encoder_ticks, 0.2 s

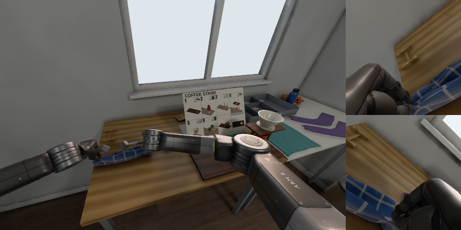R joints 81 13 -87 87 31 -71 73, 592 40 860, 18 2 -98, 97 14 19, 0, tips 16 42 124, 26 48 125, 4 48 126, -12 47 122, -28 48 109. L joints 79 58 -86 110 33 -65 74, 558 272 860, 18 3 -98, -97 -15 -18, 0, tips 16 -38 125, 22 -49 125, 4 -46 125, -12 -47 121, -28 -49 110. Torso joints 245. Base. Camera 126 -11 1353, 82 -13 -55, -14 -99 1
2967,2199,1057,3033,2403,1241,2883,0,16,42,124,26,48,125,4,48,126,-12,47,122,-28,48,109,2949,2705,1066,3296,2428,1310,2888,0,16,-38,125,22,-49,125,4,-46,125,-12,-47,121,-28,-49,110,245,0,0,2048

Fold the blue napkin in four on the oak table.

2927,2235,1016,3146,2285,1207,2983,1,19,70,110,19,36,119,5,38,121,-12,47,122,-28,49,109,2880,2742,1049,3395,2276,1292,2995,0,19,-67,111,19,-32,118,5,-40,121,-12,-47,121,-28,-49,110,245,0,0,2048
